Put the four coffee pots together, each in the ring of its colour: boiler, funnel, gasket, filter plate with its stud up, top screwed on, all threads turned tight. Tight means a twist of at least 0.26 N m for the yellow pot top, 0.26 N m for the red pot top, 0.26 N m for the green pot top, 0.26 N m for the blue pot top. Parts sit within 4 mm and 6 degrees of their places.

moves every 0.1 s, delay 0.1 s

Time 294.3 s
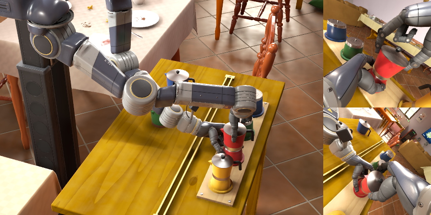C536 R557755573501600501515499599064t516506624i524585625m507586625r490543555l478542551e481695537 L557776574553548430420501440057t516490624i524420625m506416625r490460561l479461555e462740654

R499501500500502500500
R499500500499516500500e487505483 Li498523495r500499497l500499498
R499500500499532500500
R498500499500539500500
R498500499500540500500e475508475 Lr500499499l500499499
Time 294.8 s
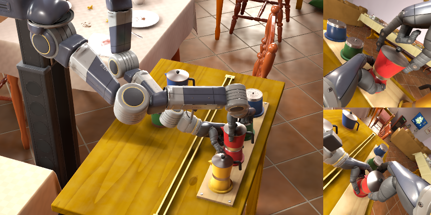C536 R557755573501600500544500590064t516506624i524585625m507586625r490543555l478542551e476697531 L557776574553548430420500440057t516490624i524420625m507416625r490459557l479460552e462740654

R498500500500540500500
R498500501500541500500e483516494
R499500501500541500500e485531510 Lr499499499l500499499
R499500501500543500500e491529517
R499500500499544501500
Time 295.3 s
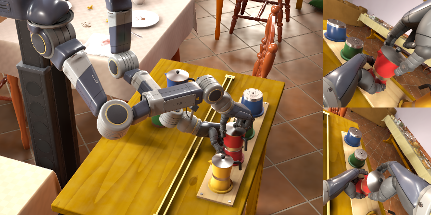C536 R557755573501600501593499536064t515506624i524585625m507586625r490543555l478542551e464706524 L557776574553548430420500440057t516490624i524420625m507416625r490458556l478458551e462740654

R499500500499546501500
R499500501499549501500
R498500501499551501500
R498500500499552501500e528495536
R499500500500553501500
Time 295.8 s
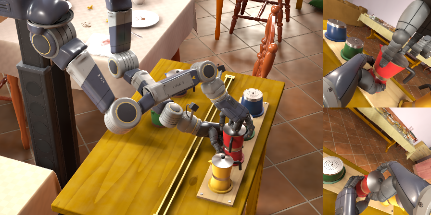C536 R557755573501600500587499450064t516507624i525585625m507586625r490543555l478542551e469712537 L557776574553548430420500440057t516490624i524420625m507416625r490458556l478458551e462740654

R499500500500553501500
R498500501499549501500 Lt502465493i498517497m499517497r500499500
R498500502499535501500 Lt500488499i499506499m500506499
R498500501500519500500 Lt500501500i500499500m500499500r500501500
R498499500501507500500 Lt500502500i500498500m500498500r500501500
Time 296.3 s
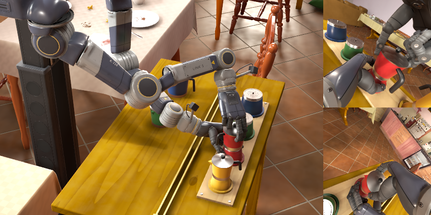C536 R557755573500600499523499403064t516506624i525585625m507586625r490543555l478542551e483706559 L557776574553548430420500440058t515491624i524420625m507416625r490457556l478458551e462740654

Lt500502500i500496500m500496500
Lt500503500i500495500m500496500
R499500501500500500500 Lt500509499i500490500m500490500r500501502l501502503
Lt500507500m500494500r500501506l500501503
Lt500503500m500498500r500501505l501502506
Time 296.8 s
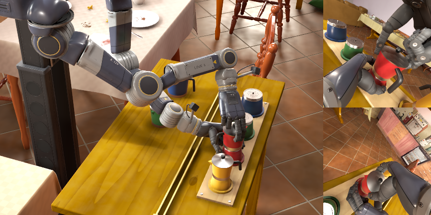C536 R557755573500600499520499402064t516506624i525585625m507586625r490543555l478542551e483705561 L557776574553548430420500440074t515499624i524412625m507408625r490459557l478459552e462740654

Lt500498500l500501503
Lr500500505l500500502
Ll500500502
L498499499r500499503
Lr500500502
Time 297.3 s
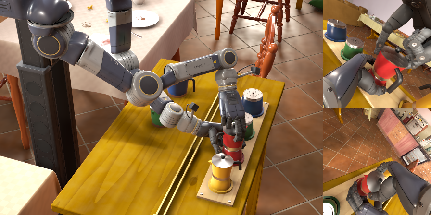C536 R557755573500600499520499402064t516506624i524585625m507586625r490543555l478542551e483705561 L557776574553548430420500440075t515498624i524408625m507408625r490460565l478460557e462740654

Ll501500501
hold
Ll500500501
R499498500500498500500
R499497499500493500500e499499490 L500499501l500501501
R499496499501481500500 L500499501499500500500
R499496499501464500500
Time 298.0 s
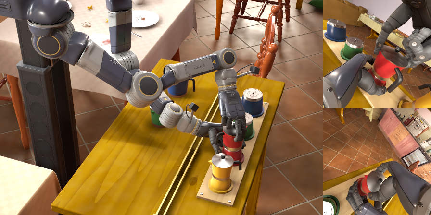C536 R557755573500600499525499403064t516506624i524585625m507586625r490543555l478542551e483705559 L557776574553548430420500440075t515498624i524408625m507408625r490460566l478460559e462740654

R499497499500452500500
R498498500500449500500e473512457
R498498501500449500500
R499498501501448500500
R499499501501449500500e479497469
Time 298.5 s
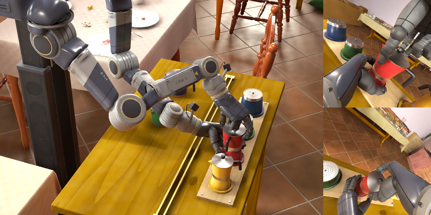C536 R557754573500600499588500453064t517506624i524585625m507586625r490543555l478542551e470712538 L557776574553547430420500440075t515498624i524408625m507408625r490460566l478461559e462740654

R499498501501453500500
R499498500501455500500
R499498500501457500500
R499498500500458500500 Lt500496500i500502500m500502500
R499498500500458501500e515482499 Lt500493500i500505500m500505500
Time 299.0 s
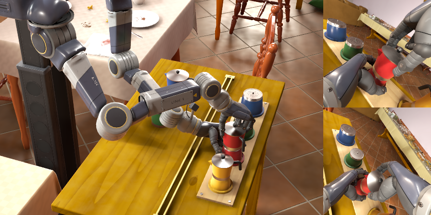C536 R557754573501600500592499538064t517506624i524585625m507586625r490543555l478542551e464709526 L557776574553547430420500440075t515498624i524408625m507408625r490460566l478461559e462740654

R499498500500458501500 Li500505500m500505500
R500498499500458501500 Lt500494500i500505500m500505500
R499498500500458501500 Lt499499500i500505500m500505500
R499498501500459501500t501545490m499477495 Li500505500m500505500
R499497502500475501500 Li500505500m500501500
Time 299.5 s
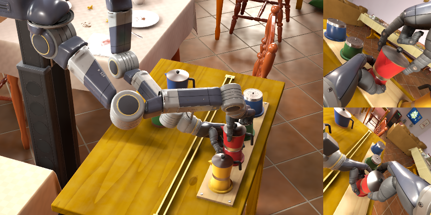C536 R557755573501600500539499592064t517506624i524585625m507586625r490543555l478542551e474701532 L557776574553547430420500440064t516494624i524415625m507414625r490460566l478461559e462740654

R498497502500496501500 Li500505500m500499500
R498497501500510500500e493502490 Li500505500
R498498500499516500500 Li500501500
R498498500499526501500 Lt500485500i499506499m500507499r500500499l501500499
R499499500499537501500 Lt502468496i498514498m499515497r500500497l501500498
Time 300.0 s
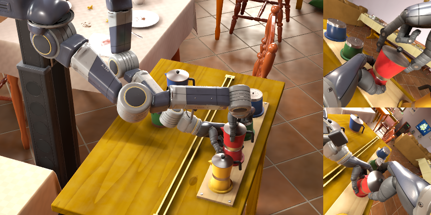C536 R557754573501600501531499595064t515506624i524585625m506586625r490543555l478542551e476699533 L557776574553547430420500440062t515494624i524420625m507414625r490460566l478461559e462740654

R499499500500543500500 Lt504455490i497522496m499521495l501500497
R498499500500545500500e476524495 Lt504456489r500500497
R498498501499545500500e481534513 Lt504455488i498523495m500521495r500500497l501500497
R500498500499546500500e487533523 Li498523495r500500497
R500498500499547500500 Lr500500497l500499498
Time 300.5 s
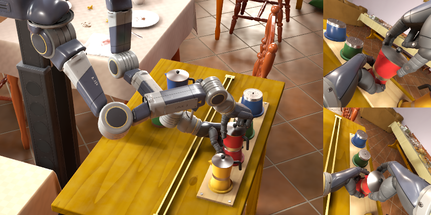C536 R557754573501600501588499548064t515507624i524585625m506586625r490543555l478542551e463711529 L557776574553548430420500440057t515491624i524421625m506417625r490460563l479461556e462740654

R499498500499549501500 Lr500500497l500500498
R499499500499552501500
R499499500499555501500 L500500501r500499497l500499498
R499498500499557501500e531490536
R499498501499557501500
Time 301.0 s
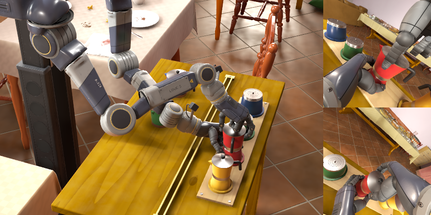C536 R557755573501600501591500457064t515507624i524585625m506586625r490543555l478542551e466718543 L557776574553548430420500440057t515491624i524421625m507417625r490460559l479461553e462740654

R499498501499557501500
R498498501499548501500 Lt502474496i498513498m499512498
R497497501499530501500 Lt500498500i500501500m500501500
R497497500500514501500 Lt500501500i500499500m500499500
R498498500 Lt501502500i500497500m500497500
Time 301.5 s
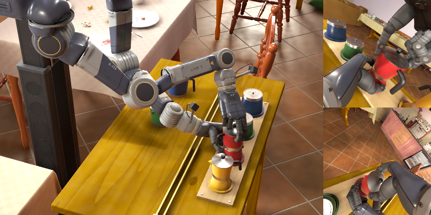C536 R557755573500600500524500403064t515506624i524585625m506586625r490543555l478542551e481709562 L557776574553547430420500440058t514492624i524421625m507417625r490460557l479459552e462740654

R499498500500501500500 Lt501502500i500496500m500496500
Lt501506500i500492500m500493500r500500502l500500502
Lt500507500i499490500m500491500r500500504l501502503
Lt500504500m500495500l500501505
R499498500500486500500e494506485 Lt500501500m499499500r500499504
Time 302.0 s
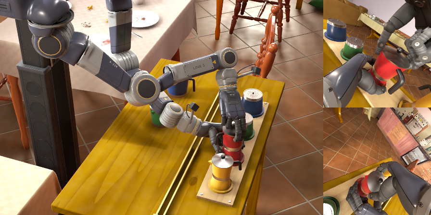C536 R557755573499600500520500402064t515506624i524585625m506586625r490543555l478542551e482708564 L557776574553548430420500440073t515499624i525412626m507409625r490460559l479460554e462740654

R499498500500464500500 Lt500498500r500500504l500500503
R498499499500451500500 Lr500500504
R498499500500447500500e470518459 Ll500500502
R498499501500447500500
R499498501501447500500
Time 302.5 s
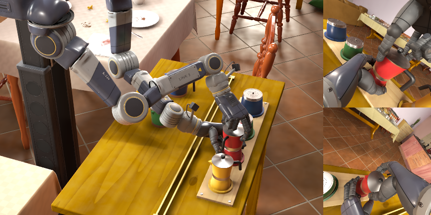C536 R557755573499600499575500434064t515506624i524585625m506586625r490543555l478542551e472716548 L557776574553547430420500440075t515498624i524409625m506408625r490460565l479461558e462740654

R499498501501448500500e479501469
R499499501501450500500
R499498500501452500500
R499498500501454500500
R499498500500455500500 Lt500495500i500504500m500504500
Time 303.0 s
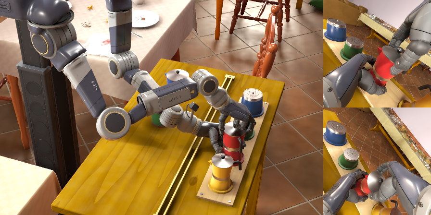C536 R557755573500600499597500523064t515507624i524585625m506586625r490543555l478542551e462716533 L557776574553548430420500440075t515498624i524409625m506408625r490459566l478461559e462740654

R499499500500456501500 Li500505500m500505500
R499498500500456501500 Lt500495500i500505500m500505500
R499498500501456501500 Lt500495500i500505500m500505500
R499498500500457501500 Lt500499500i500505500m500505500
R499497501500462501500 Lt500501500i500505500m500505500
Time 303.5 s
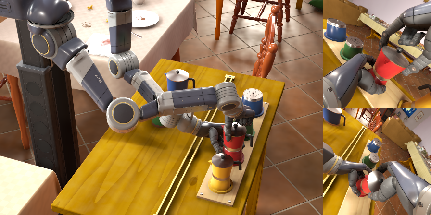C536 R557755573501600500549499587064t515507624i524585625m506586625r490543555l478542551e471707533 L557776574553547430420500440066t515494624i524414625m506414625r490459566l478461559e462740654

Lt500501500i500505500m500505500
R498497502500500501500 Li500505500m500499500
R498497501500511500500e491505490 Li500505500
R498498500500518500500 Lt500492500i500503500m500503500
R498499500499531500500t504545490i497475496m500476495 Lt501475498i499511498m500513498r500500498l501500498
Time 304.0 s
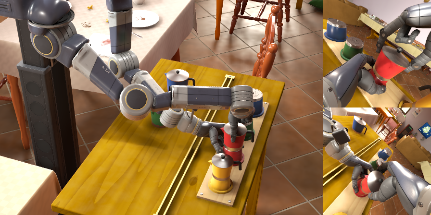C536 R557755573501600501525499597064t515506624i524585625m506586625r490543555l478542551e477702537 L557776574553547430420500440062t516495624i524420626m506416625r490459566l478461559e462740654

R498499501499543501500e469529488 Lt502460492i498519496m500520495r500500497
R498499501500549500500e469537504 Lt503456490i498522495m500521494l501499497
R499498500500550500500e475537518 L499499501500499500500t503455489i498523495m500523494r500500497
R500498499499549500500 Lr500500497l500500498
R500499500499549500500 Li497523495l500500498
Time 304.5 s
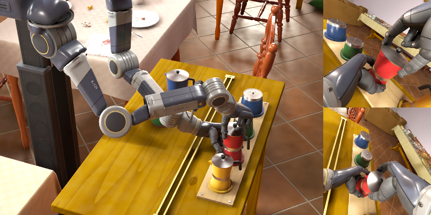C536 R557755573501600501585499553064t515506624i524585625m506586625r490543555l478542551e462718536 L557776574553548430420500439057t515492624i525422625m507418625r491459563l479460556e462740654

R499499501499550501500 Lr499500497l500500498
R499499501500553501500
R499499500499555501500 Lt504455488r500499497l500499498
R499499501499556501500
R499498501499557501500 L499499501500500500500
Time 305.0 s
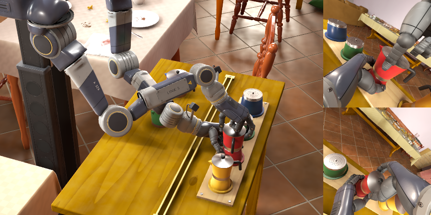C536 R557755573501600500592500461064t516506624i524585625m506586626r490543555l478542551e464723548 L557776574553548430421500439057t515492624i524422625m507419625r490459559l479460553e462740654

R499498501499557501500 Lr500499498l500499498
R498498501499551501500e534470536 Lt503470495i498515497m499515497r500499499l500500499
R498498501499534501500 Lt500493500i500504500m500504500r500500501l500500501
R498498501500517500500 Lt500501500i500499500m500499500r500501501
R498498500500506500500 Lt500502500i500497500m500498500l500500501
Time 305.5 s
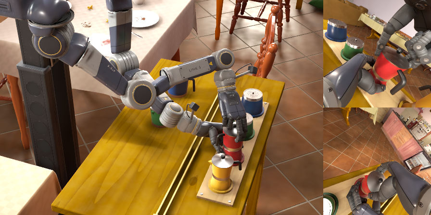C536 R557755573499600499525499403064t516506624i524585625m506586626r490543555l478542551e479712565 L557776574553548430421500439058t515493624i525422625m507419625r491458557l478459552e462740654

Lt500502500i500496500m500497500
L499499499t501504500i500494500m500495500r500500501l500501501
R499498501 Lt500507500i499489500m500490500r500500502
Lt500504500i499491500m500492500r499499504l501502505
R499498500500490500500 Lt500501500m500497500r499500504l501501504
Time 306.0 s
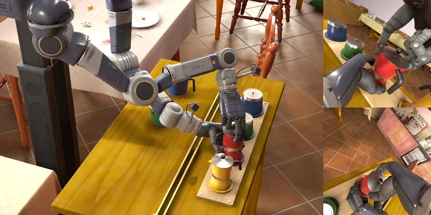C536 R557755573499600499520499402064t516506624i524585625m506586626r490543555l478542551e480710567 L557776574553548430421500439070t515498624i525414626m507412625r491459559l478460553e462740654

R499499500500469500500 Lt500498500
R498499500501453500500 L499499500t500498500r500500502l500500502
R498498500501447500500 Lr500500502l500500502
R498498500500447500500e470517465
R498499501500447499500t501545489 Lr500500502
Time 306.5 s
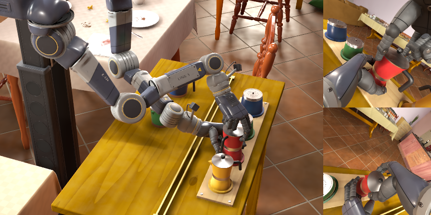C536 R557755573499600499572500431064t516506624i524585625m506586626r490543555l478542551e470720555 L557776574553548430421500439075t515499624i524408625m507409625r490459563l478461558e462740654

R499499502501447500500
R499499501501448500500
R499498501501449500500e497490476 Lr500501501
R498498500500451500500
R499498499500452501500 Lt500495500i500505500m499505500
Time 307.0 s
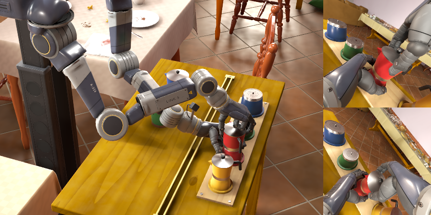C536 R557755573501600499598499521064t516506624i524585625m506586626r490543555l478542551e460722540 L557776574553548430421500439075t515499624i524408625m507409625r490459565l478461559e462740654

R499499500501452501500
R499498500501451501500 Lt500495500m500505500
R499498500500454501500 Lt500495500i500505500m500505500
R499497500500457501500 Lt499500500i500505500m500505500
R498497501500466501500 Lt500501500m500505500
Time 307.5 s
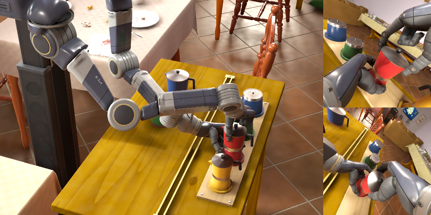C536 R557755573501600500545499589064t515507624i524585625m506586626r490543555l478542551e472710538 L557776574553548430421500439065t515494624i524414625m506415625r490460566l478461559e462740654

R498496502500487501500 Lt500501500i500505500m500501500
R498497501500505501500 Li500505500m500499500
R498497500500513500500 Li500505500
R498498500499521500500 Lt500495500i500502500m500502500
R499499501499536501500 Lt501478499i499510499m500511498r500500498l501500499
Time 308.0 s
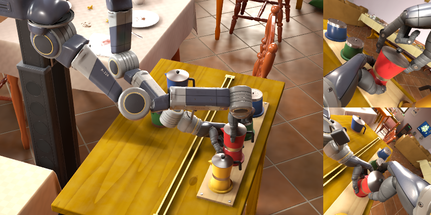C536 R557755573501600501527499596064t515506624i524585625m506586626r490543555l478542551e477705540 L557776574553548430421500439062t515495624i524420626m506416625r490460566l478461559e462740654

R499499501500547501500e467537502 Lt502462494i498517497m500518496r500500497l501500497
R498499500500551500500 Lt503456490i498522495m499521494
R499498500499552500500e476528515 Lr500500497
R499498500499552500500 Lt504455489i498523495m499523494r500500497l501499498
R499499501499551500500 Ll501499498
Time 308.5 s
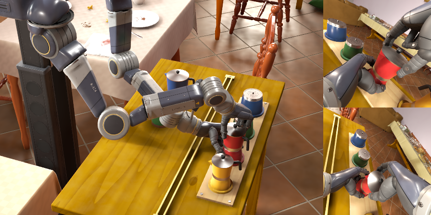C536 R557755573501600500589499545064t514507624i524585625m506586626r490543555l478542551e461722542 L557776574553548430421500439057t515492624i524422625m506419625r490460563l479461556e462740654

R499499501499552501500 L499500501500500500500r500500497l500500498
R499499501499553501500 Lt504455488m499522494l500500498
R499499501499554501500 Lr500499497l500500498
R499499501499556501500e531483528
R498498501499556501500 Li497522495r500499498l500499498
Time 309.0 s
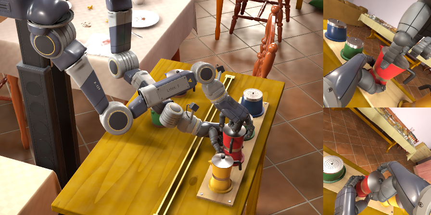C536 R557755573501600500587499451064t514506624i524585625m506586626r490543555l478542551e464725554 L557776574553548430420500439057t515492625i525422625m506419625r490460559l479460553e462740654

R498498501499556501500 Lt504459492i497520496m499520495
R498497502500543501500 Lt502481499i499509499m500509499l500500499
R498497502500524500500 Lt501500500i501500500m501500500r500500501l500501501
R498498501500510500500t504545490m500476494 Lt500501500i501498500m500498500
R498498500 L499499499t500502500i500497500m500497500
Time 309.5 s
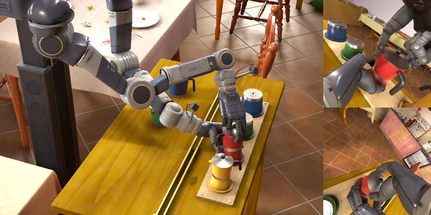C536 R557755573500600499523499403064t514506624i524585625m506586626r490543555l478542551e478713569 L557776574553548430421500439059t514494625i524422625m507418625r490459557l478460552e462740654

Lt501503500i500496500m499496500
Lt501507500i499489500m500491500r500500502l501500502
Lt501505500m500490500r500502503l500500503
R499498500500497500500 Lt500502500m500495500r500501506
R500498500500478500500 Lt500498500
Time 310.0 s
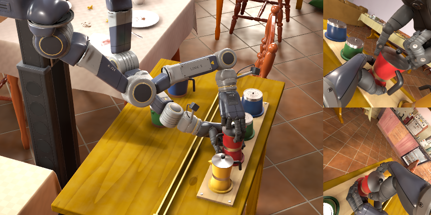C536 R557755573500600499520499402064t515506624i524585625m507586626r490543555l478542551e479713569 L557776574553548430421500439076t515500624i524411626m506409625r490460560l478460554e462740654

R500498500500458500500 Ll500500502
R498499499501449500500e470525464 Lm500501500r500500502
R498499500501447500500 Lr500500502
R498499501500446500500 Ll501500502
R499498501500447500500 Lr500499501
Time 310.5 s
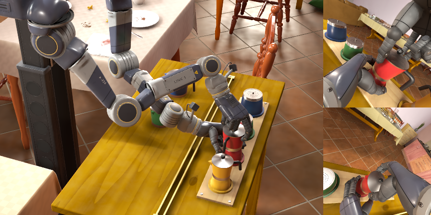C536 R557755573500600500580500440064t515506624i524585625m507586626r490543555l478542551e467723556 L557776574553548430420500439075t515499624i524409625m506408625r490460565l478460557e462740654

R499498501501448500500
R498499501501449500500e495495475 Ll500500501
R498499500501449500500 Ll500501501
R499498499501449500500 Lt500498500i500502500m500502500
R499498500501449500500 Lt500495500i500505500m500505500
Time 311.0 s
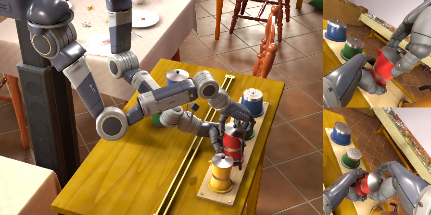C536 R557755573501600499595499532064t515506624i524585625m507586626r490543555l478542551e460724543 L557776574553548430421500439075t515499624i524409625m506408625r490460566l479460559e462740654

R499498500500449501500
R499498501500452501500 Lt500495500i500505500m500505500
R499498500500456501500 Lt500496500i500505500m500505500
R498497501500462501500 Lt500501500i500505500m500505500
R498496501500478501500 Lt500501500i500505500m500505500
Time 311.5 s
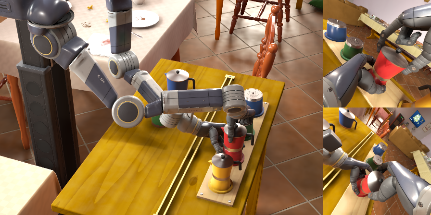C536 R557755573501600500533499594064t516506624i524585625m507586626r490543555l478542551e475709541 L557776574553548430421500439064t515494624i524416625m506415625r490460566l479461559e462740654

R498497501500493501500 Li500505500m500505500
Li500505500m500499500
Lt500498500i500501500m500501500
Lt500480499i499508499m500509498r500500498l500500499
Lt502464495i498516497m499517496r500500497l501500497
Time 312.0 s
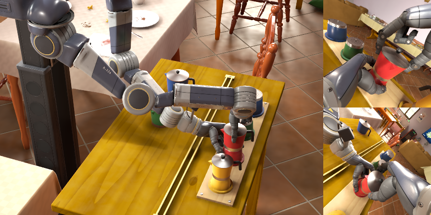C536 R557755573501600501514499599064t516506624i524585625m507586626r490543555l478542551e480703544 L557776574553548430421500439062t515496624i524420626m506417626r490460566l479461559e462740654

L498500500t503456490i498522495m499522493
Lm499521494r500500497l501499497
Lt503456489i498524495m500523493r500500497l501499497
hold
Lt502457489r500500497l500500498
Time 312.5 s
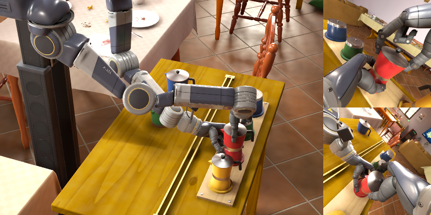C536 R557755573500600501514499599064t516506624i524585625m507586626r490543555l478542551e481703545 L557776574553548430421500439057t516492625i524421625m506419625r490460562l479460555e462740654

R499497500500503500500
R499498499499518500500 Lm499523494r500500497l500500498
R498498499499533500500
R497498500499542500500
R498498500499547500500 Lr499499498l500499499
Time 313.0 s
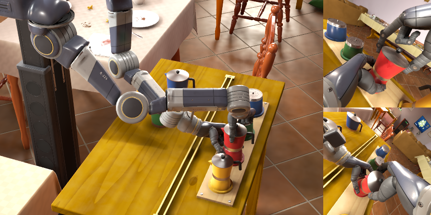C536 R557755573500600500539499592064t516506624i524585625m507586626r490543555l478542551e474710541 L557776574553548430420500439057t516492625i524421625m507419625r491460558l479460553e462740654

R499498500499550500500
R499498500499550500500
R498498500499550500500
R498498501499551500500e496509516 Lr500498499l500499499
R499498500499552501500
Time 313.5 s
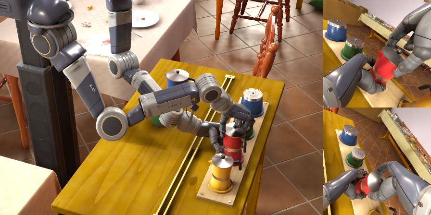C536 R557755573501600500596499527064t515506624i524585625m507586626r490543555l478542551e460724544 L557776574553548430420500439057t515492625i524421625m507419625r490459557l479459552e462740654

R499498500499553501500
R498498501499553501500
R498498501499552501500
R499498501499552501500
R499498501499552501500e536472533
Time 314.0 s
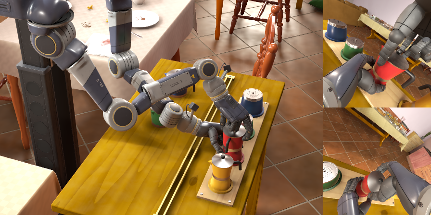C536 R557755572501600500576499435064t515506624i524585625m507586626r490543555l478542551e467723556 L557776574553548430420500439057t514492624i524421625m507419625r490457556l478458551e462740654

R498497501499543501500
R497496501499522501500
R498497501500506500500
R498497501 Lt505456489
hold
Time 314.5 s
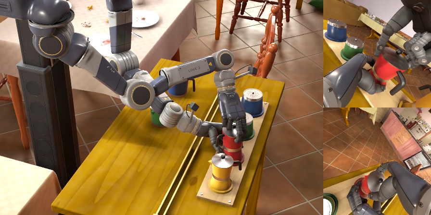C536 R557755573500600499528499404064t515506624i524585625m507586626r490543555l478542551e478714567 L557776574553548430420500439057t514492624i524422625m507419625r490457556l478458551e462740654

R499497501500502501500 Lt503475497i499513498m499513497
R499497501500506501500 Lt500498500i500501500m500501500
R499497501501505500500 Lt500501500i500499500m500499500
R499497500501498500500 Lt500502500i500497500m500497500
R499497500501485500500 Lt500503500i500496500m500497500
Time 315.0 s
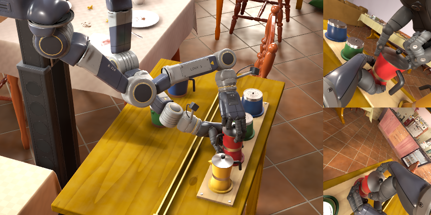C536 R557755573499600498523499403064t515506624i524585625m507586626r490543555l478542551e479713569 L557776574553548430420500439060t515494624i525420625m507418625r490457556l478458551e462740654

R499498500501466500500 Lt500505500i499492500m500493500r500501502l500501501
R498499499501453500500 Lt500506500i499489500m500489500r500501504l500502504
R497499500500449500500e469522466 Lt500503500i499492500m499490500l501502506
R498499501500448500500 Lt500499500m499497500r500501506l500500504
R499499501500448500500 Lt500498500m500502500l500500502
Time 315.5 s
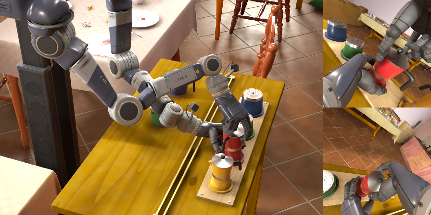C536 R557755573500600499576499435064t516506624i524585625m507586626r490543555l478542551e468722556 L557776574553548430420500439078t515501624i524409625m507406625r490458559l478460554e462740654

R499499501501448500500 Lt500498500m500503500r500500503l500500502
R498499501501448500500 Lr500500502
R498499500500449500500e501489476 Lr500500502
R499498500500450501500 Ll500500502
R499498499501450501500 Lt500495500i500505500m500505500r500501502l501501502
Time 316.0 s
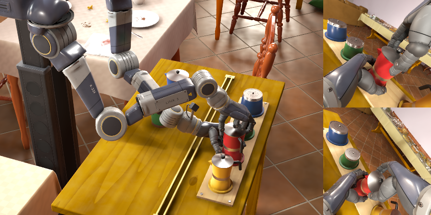C536 R557755573501600499596499526064t516506624i524585625m507586626r490543555l478542551e460724543 L557776574553548430421500439075t515498624i524408625m506408625r490459564l478460558e462740654

R498499500501449501500
R498498500500451501500 Lt500495500i500505500m500505500
R499498500500455501500 Lt500495500i500505500m500505500
R499498500500459501500 Lt499500500i500505500m500505500
R498497501500471501500 Lt500501500i500505500m500505500
